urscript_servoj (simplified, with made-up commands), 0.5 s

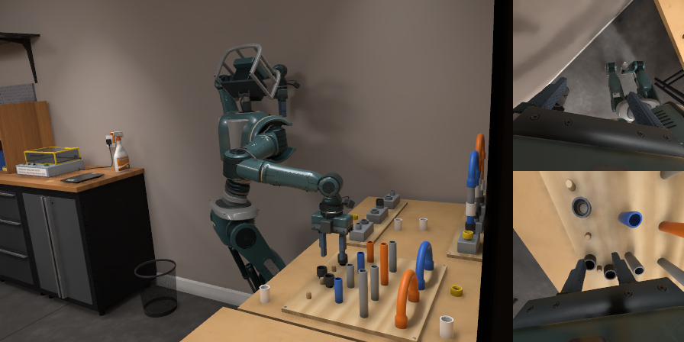R joints 96 139 -104 96 -96 81 -77, 37 -659 72, -2 0 -100, 58 -82 -1, 48. L joints -1 131 35 114 141 -96 25, 303 269 412, 0 -1 -100, -27 -96 1, 110. Torso joints 397. Base. Camera -539 -1702 585, 32 92 -21, 94 -34 -8
right: servoj([1.6687, 2.4207, -1.8170, 1.6814, -1.6778, 1.4078, -1.3377])
right: rq_move(145)
left: servoj([-0.0150, 2.2866, 0.6042, 1.9958, 2.4617, -1.6756, 0.4385])
left: rq_move(0)
set_torso([0.397])
set_base([0.000, 0.000, 0.0000])

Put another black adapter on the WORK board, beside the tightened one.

right: servoj([1.6625, 2.5107, -1.8127, 1.7145, -1.6858, 1.4044, -1.3921])
set_base([0.000, 0.000, -0.0001])
